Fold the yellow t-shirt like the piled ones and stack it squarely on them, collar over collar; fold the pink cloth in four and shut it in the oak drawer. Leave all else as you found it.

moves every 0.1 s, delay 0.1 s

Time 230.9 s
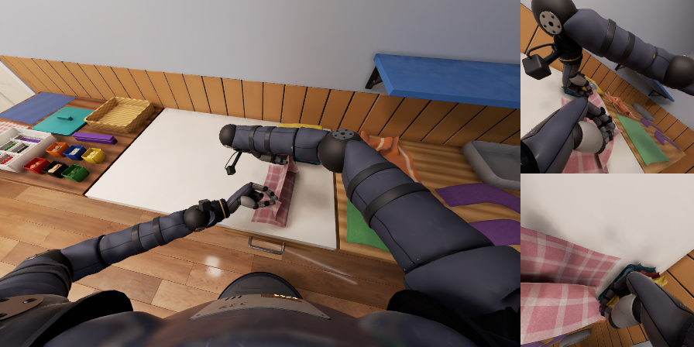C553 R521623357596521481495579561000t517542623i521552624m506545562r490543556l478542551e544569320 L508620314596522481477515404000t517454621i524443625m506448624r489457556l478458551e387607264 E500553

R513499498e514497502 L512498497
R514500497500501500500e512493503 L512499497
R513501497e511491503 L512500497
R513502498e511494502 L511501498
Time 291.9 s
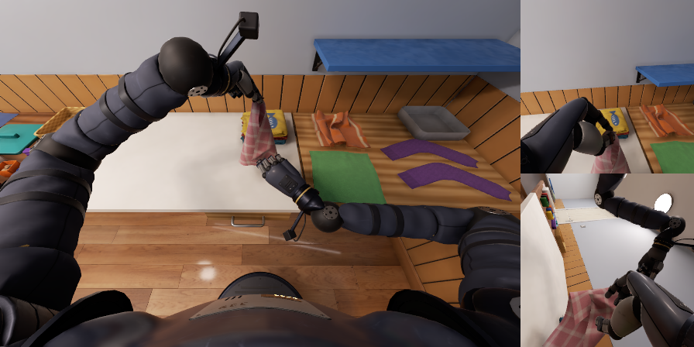C553 R501604337475542587426434510022t515521624i515573625m507544574r490540566l479539560e612591285 L496561358556579524521515403000t515460623i517447625m506455563r490457556l478458551e403565310 E500553

R485496500505502500500
R490497500504502500500
R495499500502501499500
hold
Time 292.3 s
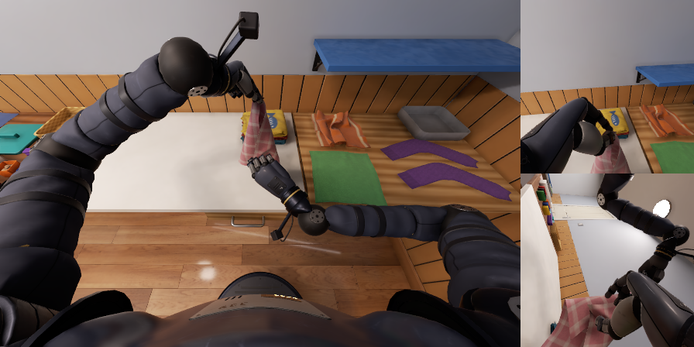C553 R497603337478537590426433509022t515521624i515573625m507544574r490540566l479539560e607595287 L496561358556579524521515403000t515460623i517447625m506455563r490457556l478458551e403565310 E500553

hold
hold
R498499501500502498500
R495498502499505496500
R493499502498507494500
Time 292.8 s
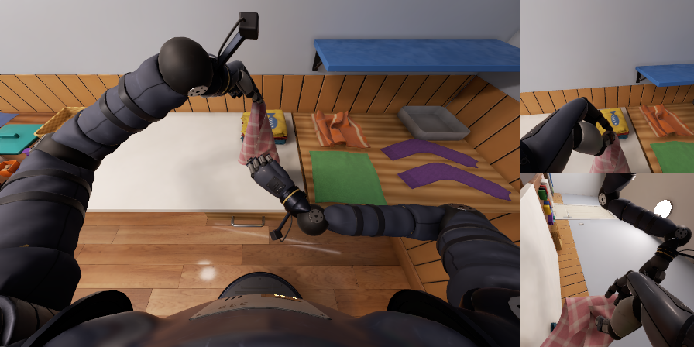C553 R496603337480538591425435510022t515521624i515573625m507544574r490540566l479539560e604595289 L496561358556579524521515403000t515460623i517447625m506455563r490457556l478458551e403565310 E500553

R493499503498508493500
R493499504498509491500
R493498504498510490500
R493499504498511490500
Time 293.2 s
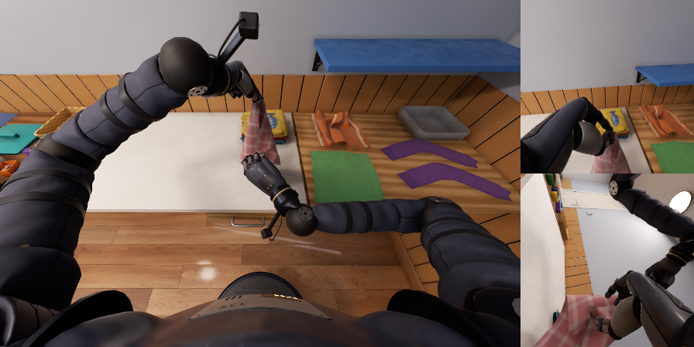C553 R494603339496542591420445522022t515521624i515573625m507544574r490540566l479539560e595597296 L496561358556579524521515403000t515460623i517447625m506455563r490457556l478458551e403565310 E500553

R493500505498511490500
R495500506498511490500
R496499506498510491500
R498500506499506494500
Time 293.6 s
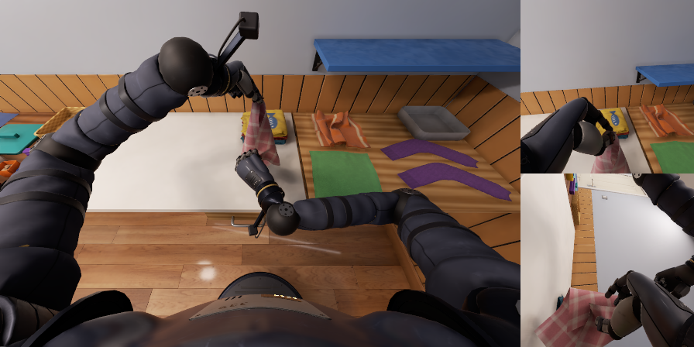C553 R492603341517543589417457536022t515521624i515573625m507544574r490540566l479539560e583599301 L496561358556579524521515403000t515460623i517447625m506455563r490457556l478458551e403565310 E500553

R500501507
R502503507
R503504507
R503504506
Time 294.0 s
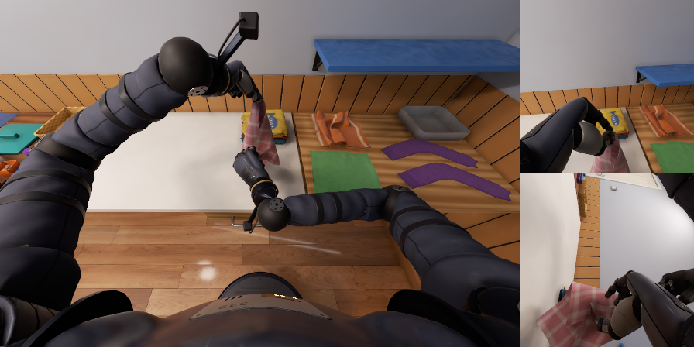C553 R492604344521543588417461540022t515521624i515573625m507544574r490540566l479539560e582598302 L496561358556579524521515403000t515460623i517447625m506455563r490457556l478458551e403565310 E500553

R503504506
R503504505
R503503504
R502502502
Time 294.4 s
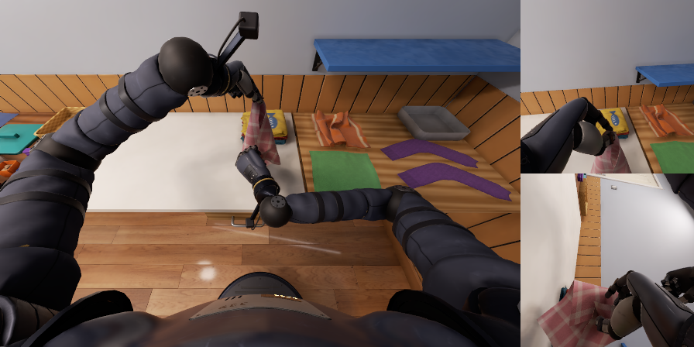C553 R494605347521543588417461539022t515521624i515573625m507544574r490540566l479539560e584598301 L496561358556579524521515403000t515460623i517447625m506455563r490457556l478458551e403565310 E500553

hold
hold
hold
hold
